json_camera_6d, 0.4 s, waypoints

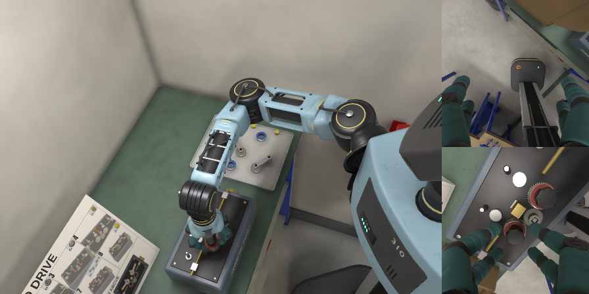R -27 235 1017, 10 57 82, 96 -26 7, 34, tips 19 -25 131, 19 25 131, -19 25 131, -19 -25 131. L 104 385 651, 10 57 82, -25 -78 57, 112, tips 19 66 131, 19 -66 131, -19 -66 131, -19 66 131. Base. Camera 1978, -10 -57 -82
{"right": {"position": [-0.027, 0.235, 1.017], "rotation": [-0.246, -0.781, 0.574, 0.965, -0.256, 0.066], "gripper": 0.034, "thumb": [0.019, -0.025, 0.131], "index": [0.019, 0.025, 0.131], "middle": [-0.019, 0.025, 0.131], "ring": [-0.019, -0.025, 0.131]}, "left": {"position": [0.104, 0.385, 0.651], "rotation": [-0.962, 0.265, -0.066, -0.254, -0.781, 0.571], "gripper": 0.112, "thumb": [0.019, 0.066, 0.131], "index": [0.019, -0.066, 0.131], "middle": [-0.019, -0.066, 0.131], "ring": [-0.019, 0.066, 0.131]}, "base": [0.000, 0.000, 0.000]}

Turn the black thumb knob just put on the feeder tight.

{"right": {"position": [-0.013, 0.247, 1.014], "rotation": [-0.630, -0.600, 0.494, 0.771, -0.562, 0.300], "gripper": 0.034, "thumb": [0.018, -0.025, 0.131], "index": [0.019, 0.025, 0.131], "middle": [-0.019, 0.025, 0.131], "ring": [-0.019, -0.025, 0.131]}, "left": {"position": [0.104, 0.385, 0.650], "rotation": [-0.962, 0.264, -0.067, -0.254, -0.781, 0.570], "gripper": 0.112, "thumb": [0.019, 0.066, 0.131], "index": [0.019, -0.066, 0.131], "middle": [-0.019, -0.066, 0.131], "ring": [-0.019, 0.066, 0.131]}, "base": [0.000, 0.000, 0.000]}
